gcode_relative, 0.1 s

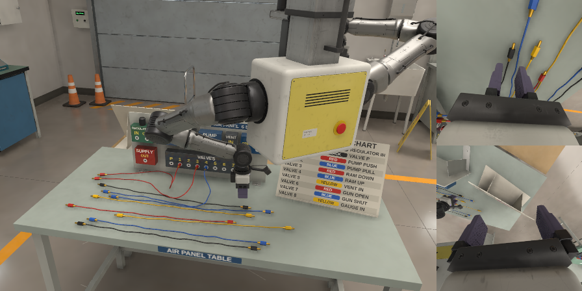R 326 -402 525, 0 0 -100, 0 -100 0, 94. L 228 62 75, -3 -6 -100, -87 50 0, 26. Base. Camera -764 652 828, 82 -39 -43, -42 -91 3

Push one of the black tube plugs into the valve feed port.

T2 G91 G1 X0.5 Y1.9 Z-8.0 A0.0 B0.0 C-1.5 S20.1
